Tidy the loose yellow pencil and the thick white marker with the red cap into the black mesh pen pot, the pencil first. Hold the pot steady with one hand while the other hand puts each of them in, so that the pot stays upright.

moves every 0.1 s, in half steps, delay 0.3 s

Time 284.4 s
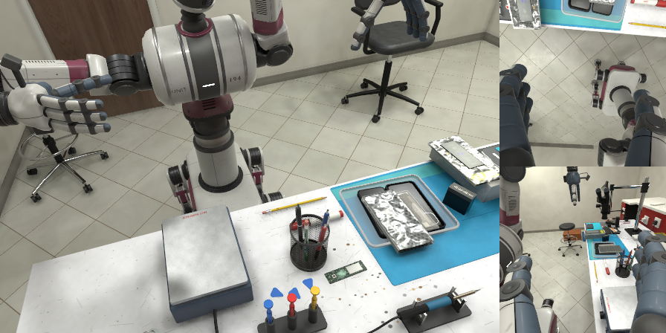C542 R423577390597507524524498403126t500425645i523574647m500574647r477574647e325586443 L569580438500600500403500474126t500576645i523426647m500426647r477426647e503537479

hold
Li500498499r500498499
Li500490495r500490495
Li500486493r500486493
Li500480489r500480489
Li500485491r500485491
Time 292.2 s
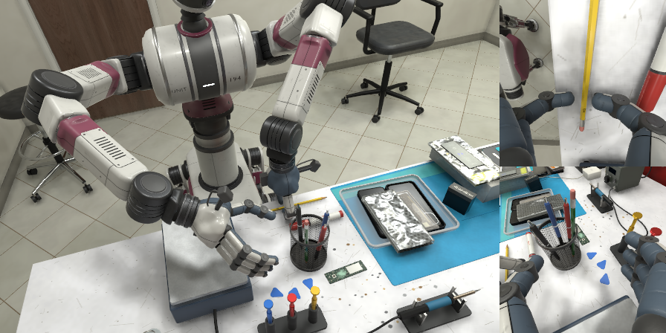C542 R495638350588547491490500401101t500440645i523558647m500558647r477558647e389585407 L507669397500600500524500403019t500519629i523399631m500483631r477399631e537565454

hold
hold
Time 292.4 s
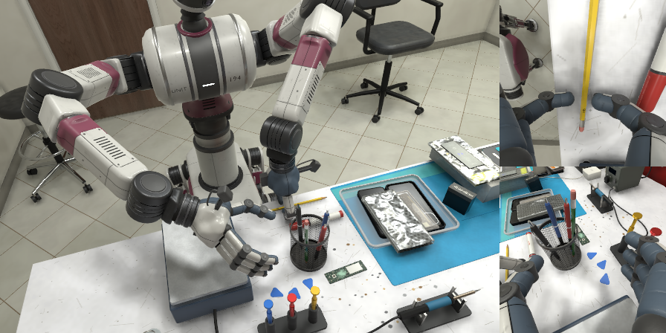C542 R495638350588547491490500401101t500440645i523558647m500558647r477558647e389585407 L507669397500600500524500403019t500519629i523399631m500483630r477399631e537565454

hold
Lt500499500i500499499m500501500r500498498
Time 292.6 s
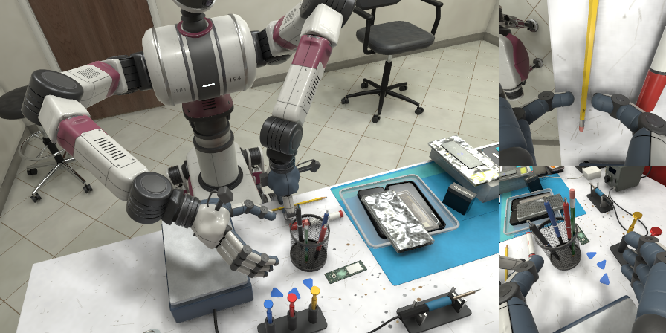C542 R495638350588547491490500401101t500440645i523558647m500558647r477558647e389585407 L507669397500600500524500403019t500519629i523399631m500483631r477399631e538565454

Lt500495500m500505500
hold
Li500498498m500505500r500498498
L500502500t500496500m500505500
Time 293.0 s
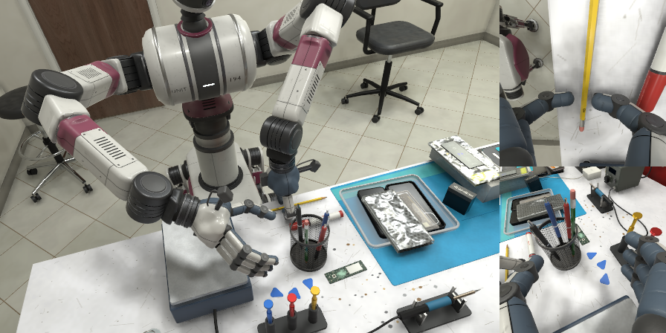C542 R495638350588547491490500401101t500440645i523558647m500558647r477558647e389585407 L507669397500600500524500403018t500519629i523399631m500483631r477399631e538565454

Lm500505500
Lt500497500m500505500
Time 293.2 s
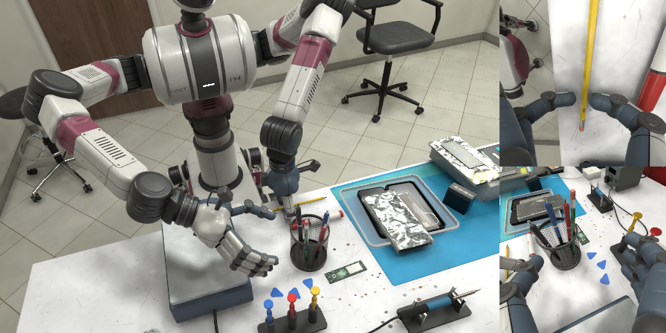C542 R495638350588547491490500401101t500440645i523558647m500558647r477558647e389585407 L507669397500600500524500403012t500516629i523400631m500486631r477399631e538565454

Lt500496500m500505500
L500504500t500496500m500505500
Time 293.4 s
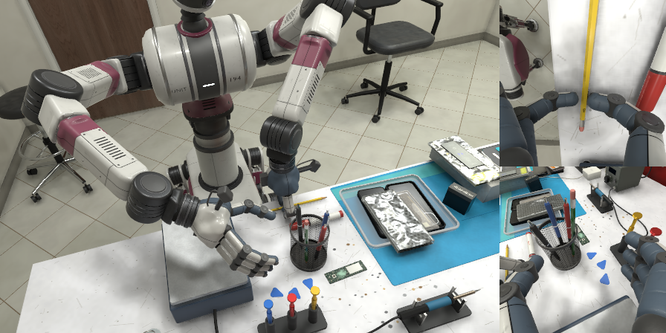C542 R495637350588547491490500401101t500440645i523558647m500558647r477558647e389585407 L507669397500600500524500403007t500514629i523400631m500489631r477400631e538565454

Lt500500499m500502499r500498498
L500502500t500499498i500501500m500505497r500501500
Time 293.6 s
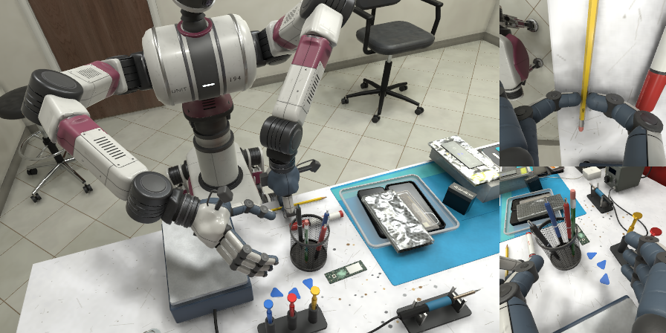C542 R495638350588547491490500401101t500440645i523558647m500558647r477558647e389585407 L507669397500600500524500403003t500513629i523400632m500492631r477400631e538565454

Li500504503r500504503
Lt500497498i500505504m500505497r500505504
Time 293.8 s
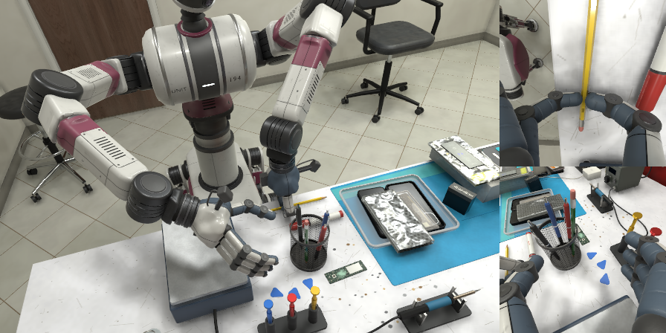C542 R495637350588547491490500401101t500440645i523558647m500558647r477558647e389585407 L507669397500600500524500403002t500512629i523400632m500492631r477400631e538565454

Lt500497499i500503503r500503503
hold
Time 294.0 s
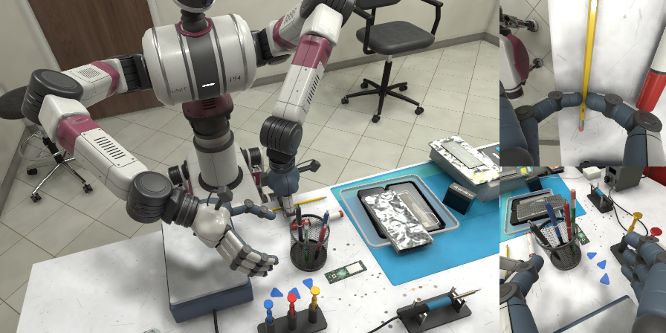C542 R495638350588547491490500401101t500440645i523558647m500558647r477558647e389585407 L506670397500600500524500403002t500512628i523402633m500493630r477402633e538565454

Li500501500r500501500
L498494500
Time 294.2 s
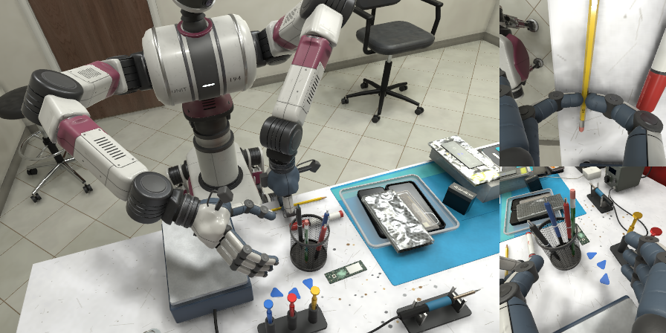C542 R495638350588547491490500401101t500440645i523558647m500558647r477558647e389585407 L506670397500600500524500403001t500512628i523407637m500493630r477407637e538565454

L495482497498500502500i500504502r500504502
L491466494494498507500i500506504r500506504
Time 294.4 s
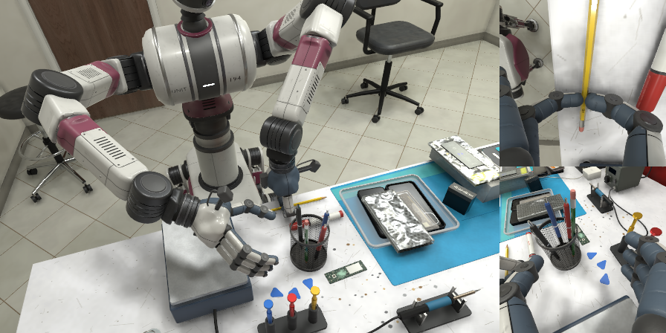C542 R495637350588547491490500401101t500440645i523558647m500558647r477558647e389585407 L507670397500600500524500403001t500512628i523408638m500493630r477408638e538565454

L490450492489494514500i500507504r500507504
L494438488483490521500
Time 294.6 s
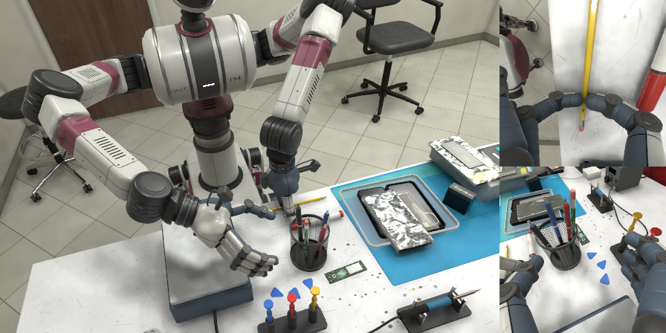C542 R495638350588547491490500401101t500440645i523558647m500558647r477558647e389585407 L506669397500600500524500403001t500512628i523409638m500493630r477409638e538564454

L497430485482490527500
L502426482479490530500i500502501r500502501
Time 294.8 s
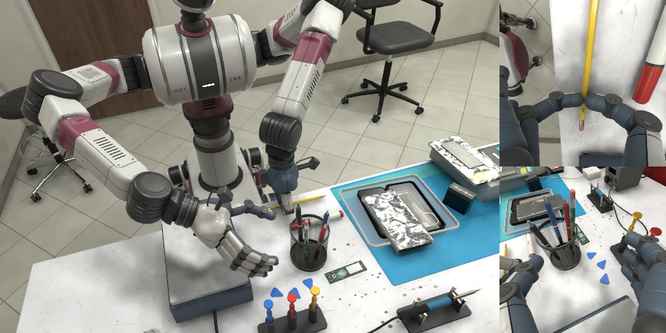C542 R495638350588547491490500401101t500440645i523558647m500558647r477558647e389585407 L505664396497600497525498403000t500512628i523412640m500493630r477412640e540562457

L505424479478488532500
L509422477480488532500e571514547
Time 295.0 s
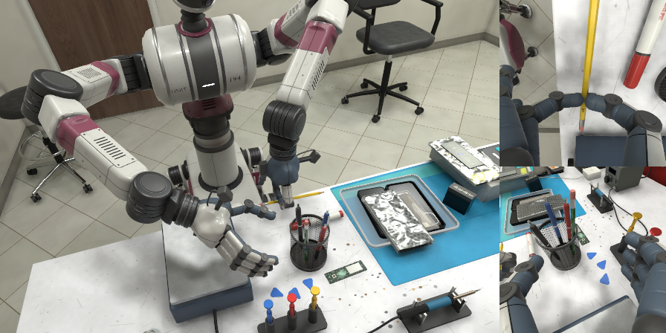C542 R495637350588547491490500401101t500440645i523558647m500558647r477558647e389585407 L504657395489599490529494404000t500512628i523416642m500493630r477416642e546560462

L514420476480490532500e570524542
L516422473480490532500e566528542
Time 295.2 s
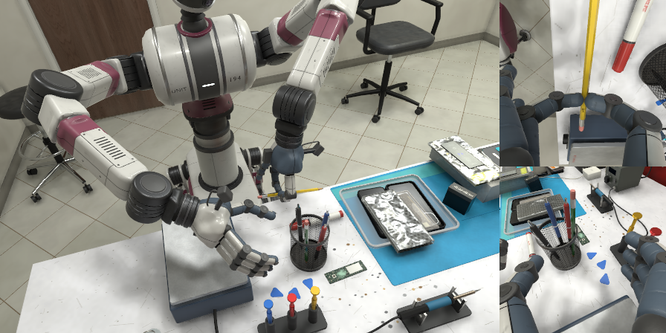C542 R495638350588547491490500401101t500440645i523558647m500558647r477558647e389585407 L504649392478596482534490406000t500512628i523417642m500493630r477417642e553559468

L517422471480490534500
L519426469482490535500e557546527
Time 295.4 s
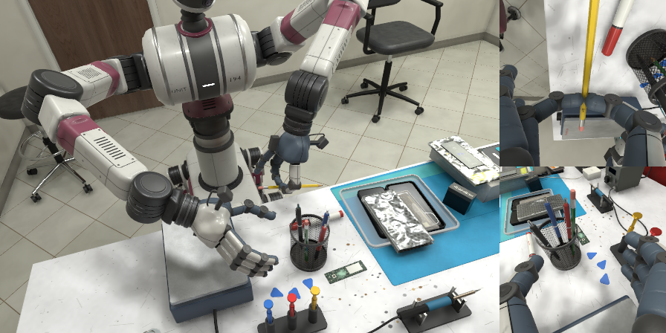C542 R495637350588547491490500401101t500440645i523558647m500558647r477558647e389585407 L505640390468591474539488409000t500512628i523417643m500493630r477417643e560562473

L524428466484490535500e551550520
R509504504 L526430465484492535500e542546516
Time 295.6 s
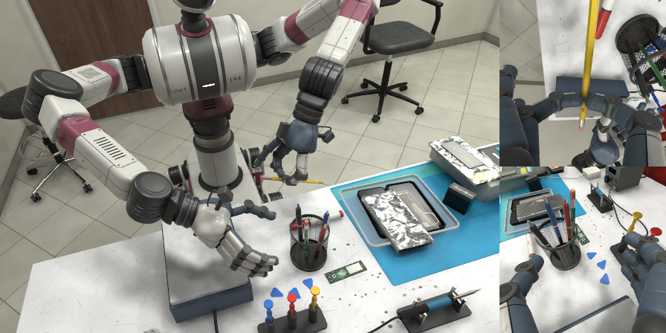C542 R495637350588547491490500401101t500440645i523558647m500558647r477558647e389585407 L507632387458584466544486411000t500512628i523417643m500493630r477417643e567565477

R522504513 L524428466482492535500e541550511
R531512525 L524434466482492535500e534558504
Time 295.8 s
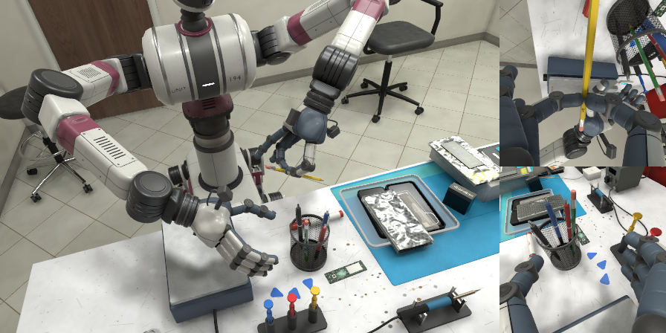C542 R495638350588547491490500401101t500440645i523558647m500558647r477558647e389585407 L508624383449576459549487414000t500512628i523417643m500493630r477417643e572570479

R534518532 L527440461484492535500e531562501
R537524535 L527444463484494535500e526566496
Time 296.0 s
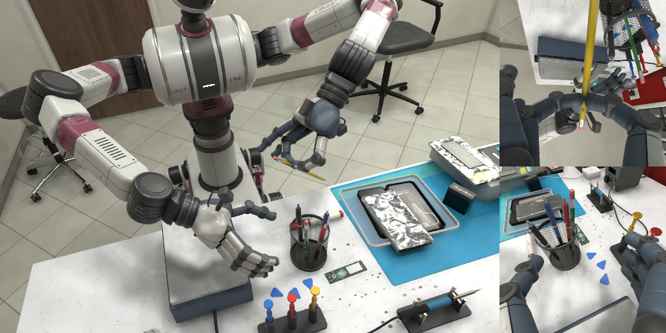C542 R497638351588547491490500401101t500440645i523558647m500558647r477558647e390585407 L511615379441566453553488416000t500512628i523417643m500493630r477417643e576575480

R542530534 L524446464483496537500e520572486
R544532524 L523452462483496537500e514576483
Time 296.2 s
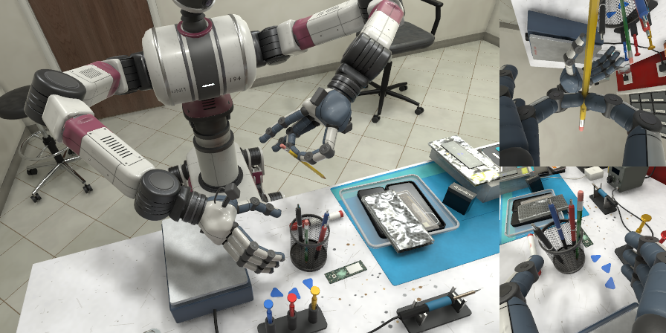C542 R500639354588547490489500401101t500440645i523558647m500558647r477558647e391585407 L514608375435555448557490419000t500512628i523417643m500493630r477417643e579581480

R541534511 L523460460485496538500e507578477
R536528502 L521464460485496538500e500578473
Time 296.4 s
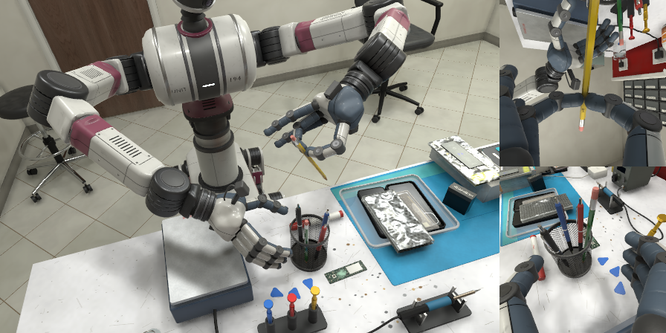C542 R504642358588547491490499401101t500440645i523558647m500558647r477558647e394587406 L516601371430543444560493420000t500512628i523417643m500493630r477417643e582588479

R529524498 L517470463483498537500e494580470
R524518495 L515480462486498534500e487574466
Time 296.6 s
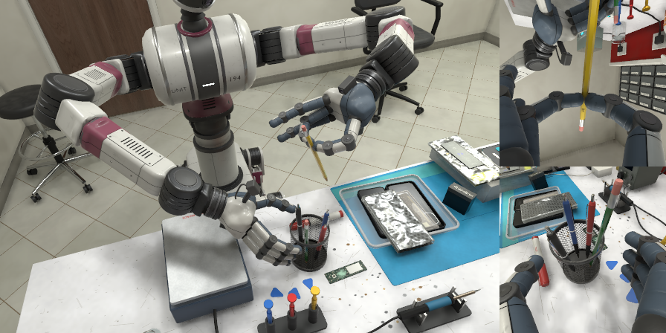C542 R509646360588547491490500401101t500440645i523558647m500558647r477558647e397589406 L519596367426530440562497421000t500512628i523417643m500493630r477417643e582596477

R517516496 L511488459490498528500e478564462
R511506496 L507492469492500519500e480542471
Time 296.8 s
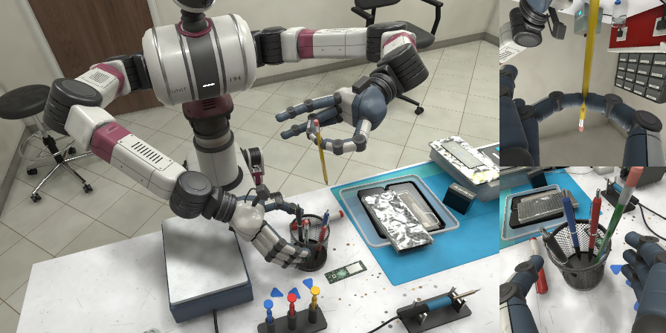C542 R513649360588547491490500401101t500440645i523558647m500558647r477558647e400592405 L521592363423517438563501422000t500512628i523417643m500493630r477417643e582604474

Le491520486
R500502500 L498500498
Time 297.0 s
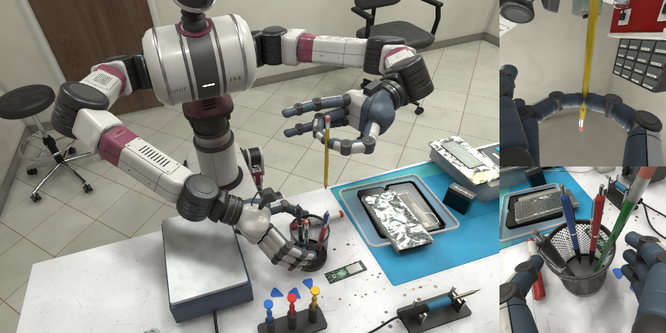C542 R515650360588547491490500401101t500440645i523558647m500558647r477558647e402593405 L523590360422508437563504422000t500512628i523417643m500493630r477417643e581608472

hold
hold
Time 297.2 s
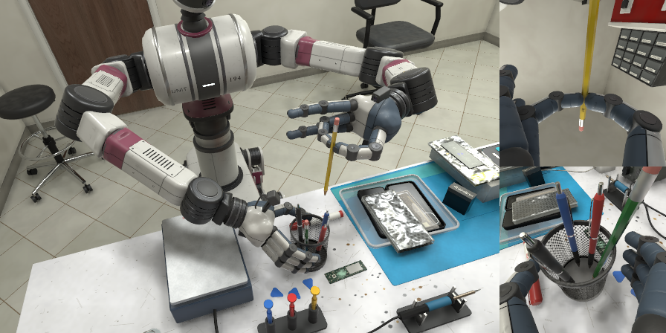C542 R516651359588547491490500401101t500440645i523558647m500558647r477558647e403594405 L524589356422499437562507422000t500512628i523417643m500493630r477417643e578613468

hold
Rt500505500i500495500m500495500r500495500 L497508505500492500500
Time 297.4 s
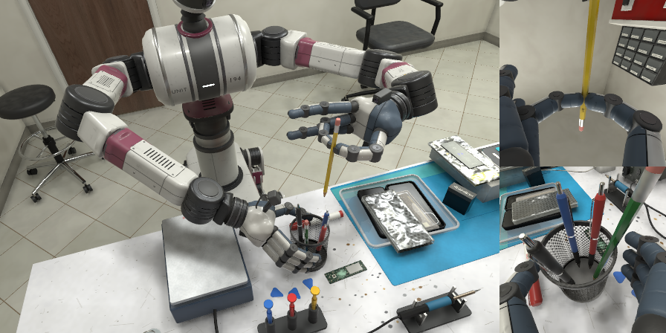C542 R516651359588547491490500401101t500440645i523558647m500558647r477558647e403594405 L524589356422499437562507422000t500512628i523417643m500493630r477417643e579613468

Rt500512500i500488500m500488500r500488500 L491514514498484500500
Ri500488500m500488500r500488500 L486518524496478499500
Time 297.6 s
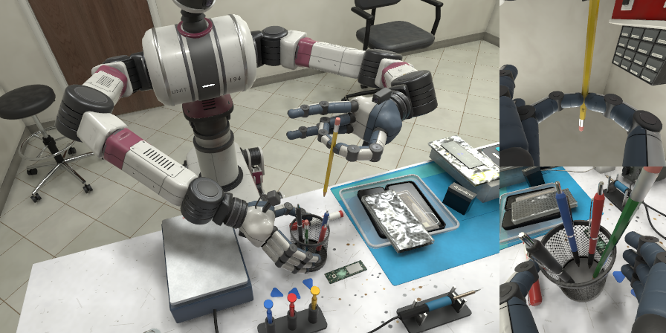C542 R516651359588547491490500401101t500440645i523558647m500558647r477558647e403594405 L524589356422499437562507422000t500512628i523417643m500493630r477417643e579613468

Ri500488500m500488500r500488500 L484522527494476499500
Rt500501500i500501500m500501500r500501500 L479528530494472499500
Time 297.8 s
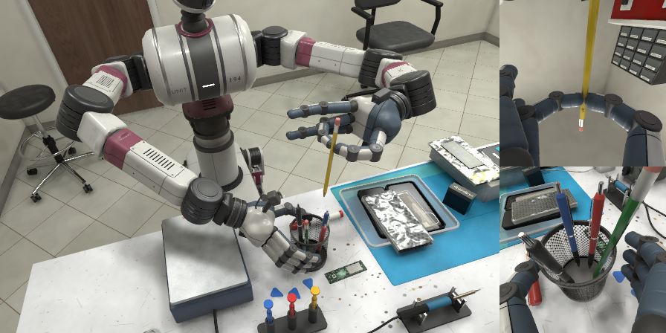C542 R516651359588547491490500401099t500441645i523558647m500558647r477558647e403594405 L524589356423499436564507424000t500512628i523417643m500493630r477417643e579614469

Rt500498500i500499500m500499500r500499500 L476530532494468501500
Rt500502500i500497500m500497500r500497500 L478528532494470501500
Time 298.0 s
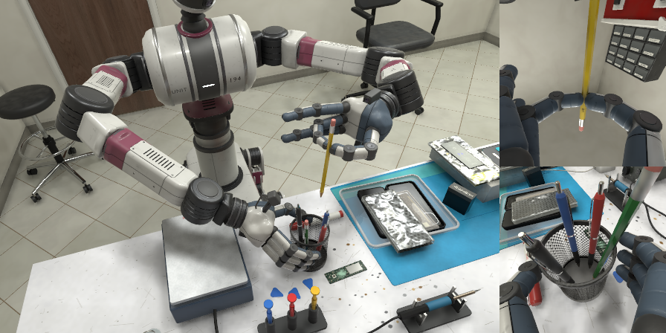C542 R516651359588547491490500401084t500448645i523549647m500549647r477549647e403594405 L522591359429498430570505429000t500512628i523417643m500493630r477417643e583614474

L481528531494474501500e498394528
Ri500497500m500497500r500497500 L491536521496480499500e493422515
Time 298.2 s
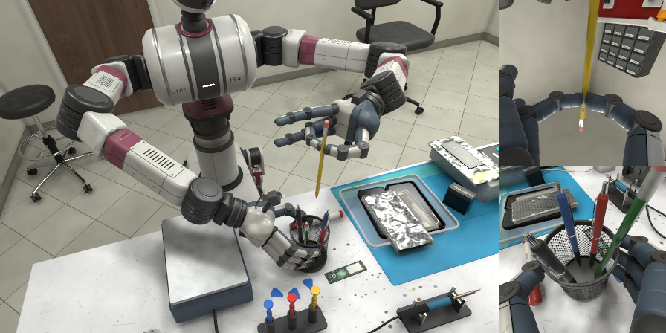C542 R516651359588547491490500401079t500450645i523546647m500546647r477546647e403594405 L520595362439497421579503439000t500512628i523417643m500493630r477417643e587609482

Rt500501500i500496500m500496500r500496500 L500548510500488500500
Rt500504500i500499500m500499500r500499500 L504560501
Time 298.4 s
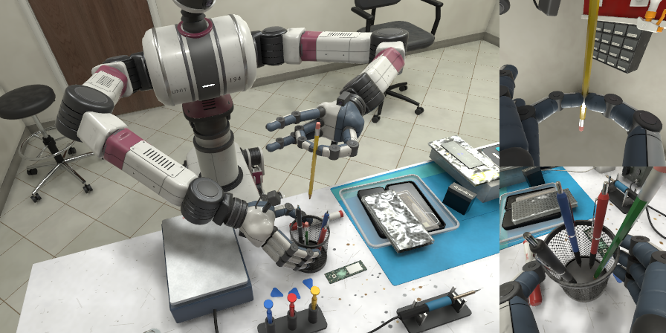C542 R516651359588547491490500401078t500449645i523545647m500545647r477545647e403594405 L517598366448494415585502448000t500512628i523417643m500493630r477417643e587598485

Rt500507500i500498500m500498500r500498500 L500558498
R500500500 L500554500
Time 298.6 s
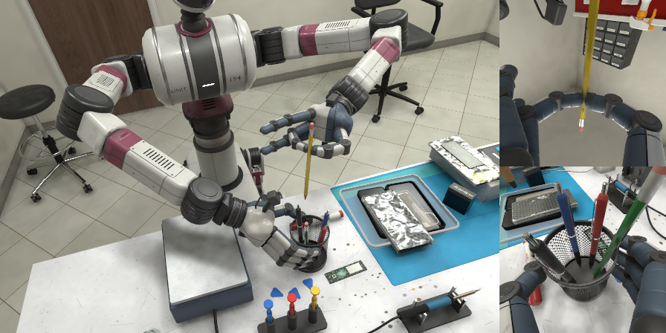C542 R516651359588547491490500401076t500450645i523543647m500544647r477544647e403594405 L517602368453493412588501453000t500512628i523417643m500493630r477417643e587594485

Rt500508500i500497500m500497500r500497500 L500556500
Rt500507500 L502558498
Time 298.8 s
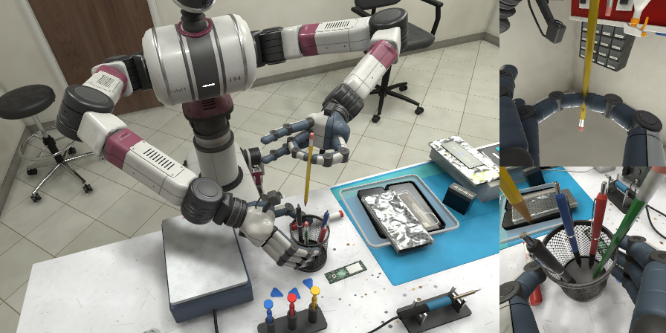C542 R516651359588547491490500401075t500450645i523543647m500543647r477543647e403594405 L517608368454493411589502454000t500512628i523417643m500493630r477417643e587598484

L500556498
L498554500
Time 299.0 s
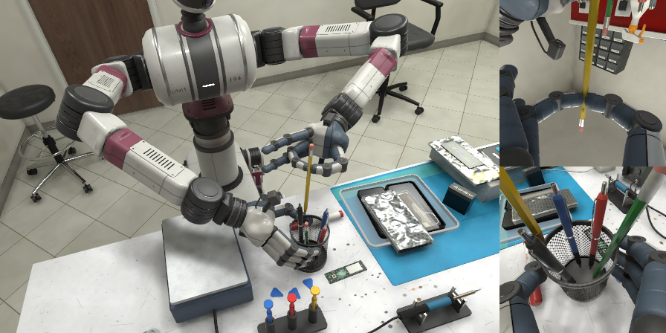C542 R516651359588547491490500401074t500451645i523543647m500543647r477543647e403594405 L517614368454493411589502454000t500512628i523417643m500493630r477417643e587602484

L500554500
L500554500
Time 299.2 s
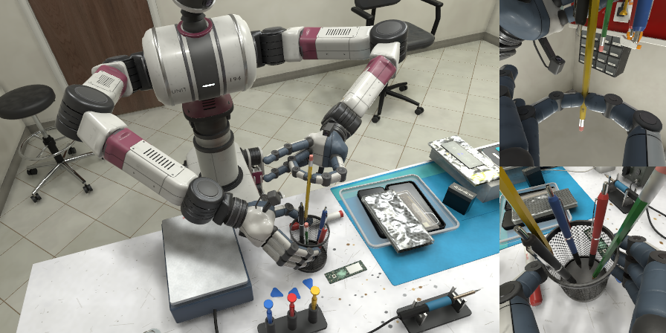C542 R516651359588547491490500401074t500452645i523543647m500543647r477543647e403594405 L517620368454493411589502454000t500512628i523417643m500493630r477417643e587605483

L500548500
L500540500
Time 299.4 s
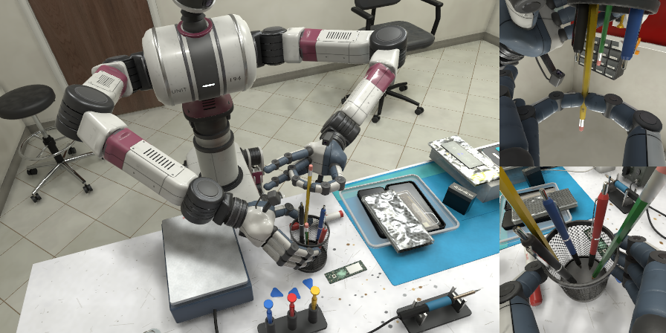C542 R516651359588547491490500401074t500452645i523543647m500543647r477543647e403594405 L517626368454493411589502454000t500512628i523417643m500493630r477417643e587609482

L500534500
L500544498502500498500
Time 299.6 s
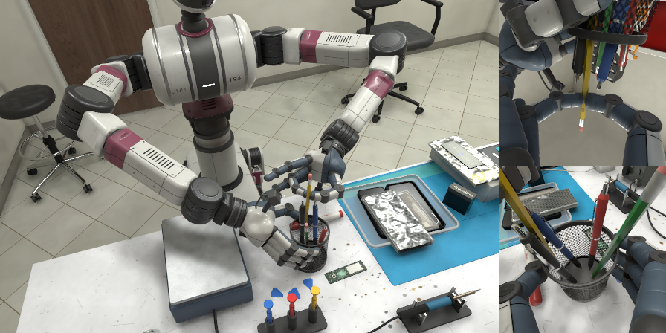C542 R516651359588547491490500401074t500452645i523543647m500543647r477543647e403594405 L517631368454493411589502454001t500512628i523417643m500493630r477417643e587612481

L499550496
L498552498
